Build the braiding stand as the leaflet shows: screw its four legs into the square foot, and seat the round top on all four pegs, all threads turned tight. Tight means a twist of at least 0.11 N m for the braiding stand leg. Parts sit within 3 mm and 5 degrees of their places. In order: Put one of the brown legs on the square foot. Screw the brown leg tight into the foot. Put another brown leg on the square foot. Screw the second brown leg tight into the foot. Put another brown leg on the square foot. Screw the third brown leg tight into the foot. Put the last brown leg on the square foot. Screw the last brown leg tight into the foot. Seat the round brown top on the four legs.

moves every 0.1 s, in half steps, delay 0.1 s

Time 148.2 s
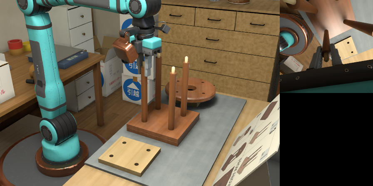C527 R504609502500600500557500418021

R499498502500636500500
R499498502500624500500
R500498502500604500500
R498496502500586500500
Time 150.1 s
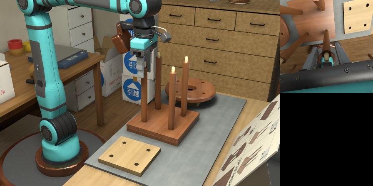C527 R504607502499600500461500408044

R500420504499428498500
R511418519500402500500
R526428539500380500514
R549448571500368500500
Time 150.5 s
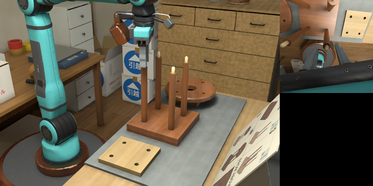C527 R506595505500600500507500400047

R568466601500360500525
R582482622500358500500
R590494633500358500514
R594498639501358498500
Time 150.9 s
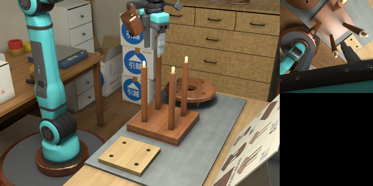C527 R516592519499600500567500426082

R596500640501358499514
R595504641502358499500
R596512639502358499500
R593526637502358500500
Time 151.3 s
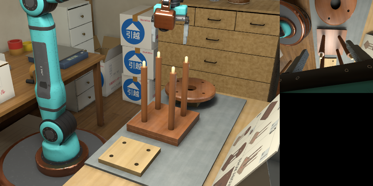C527 R531592540499600499600501494101

R591542633502358500500
R584566625502358499500
R578590613503360499500
R563614594503370500500
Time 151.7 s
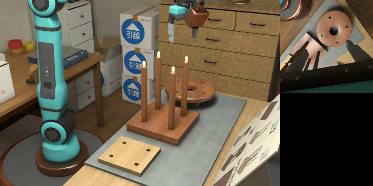C527 R545599561499600499575501566101

R550632574501386499500
R534640552502414499500
R519634533501440497500
R510610518501466498500
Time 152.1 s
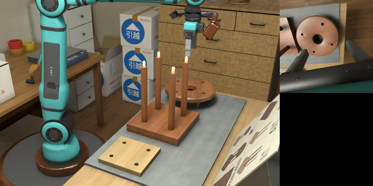C527 R554622573499600499521501598101

R502580508
R498546502
R498522500
hold
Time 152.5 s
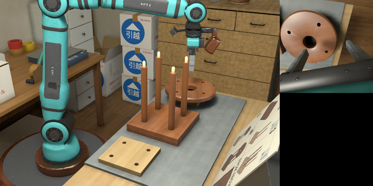C527 R554632574500600500514500599101

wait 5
R498496498
hold
hold
R496510499
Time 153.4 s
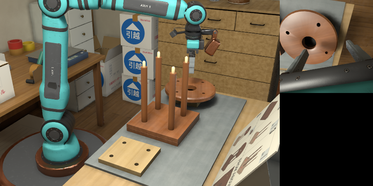C527 R555633574500600500514500599101

R496528499500498500500
R496560499
R496586499
R496596499
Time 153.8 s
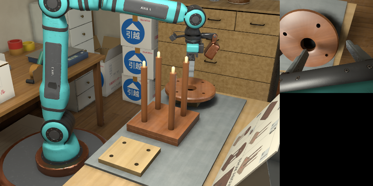C527 R554640573500600500514500599101

R496590499
R496572499
R498554498
R498532500
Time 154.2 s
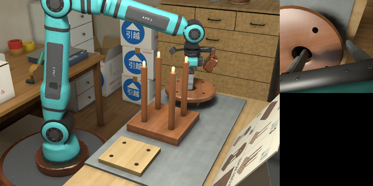C527 R554654573500600500514500599101

hold
R498504500
R496500501500500500460
R496498499500500500460
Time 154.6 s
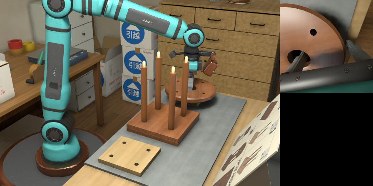C527 R554656573500600500514500599086

R498498500500500500460
R498496498500500500460
R498496500500500500490
R498496500500500500490
R498496500500500500490
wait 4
R498484498
R498466498
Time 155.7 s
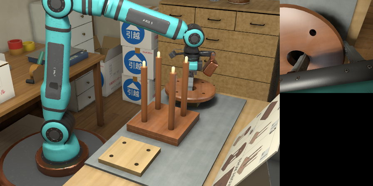C527 R554656573500600500514500599081

R498432498
R498402498
R498374500
R496360501
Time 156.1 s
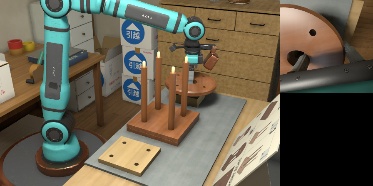C527 R554641573500600501514500599081

R496352501498504500500
R496350499498508500500
R498350498498512500500
R497350494498514500500
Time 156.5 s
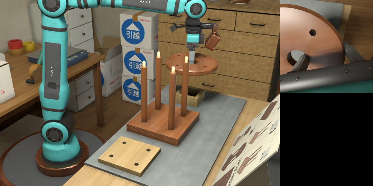C527 R554621573500600500517500598081

R491352483498516500500
R484358469498516500500
R473370444500516500500
R464388422500518500500
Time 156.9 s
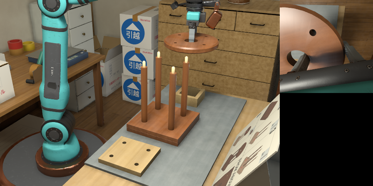C527 R552597568500600500527500596081

R454414399498518501500
R448438382498518501500
R444462373498518501500
R443480368498518501500
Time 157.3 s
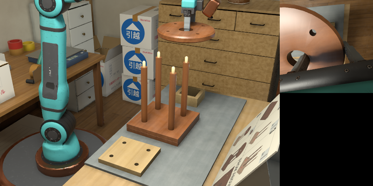C527 R546588553500600501535499593081

R440494365496518501500
R440500365496518502500
R442512373496516502500
R448520385496514502500
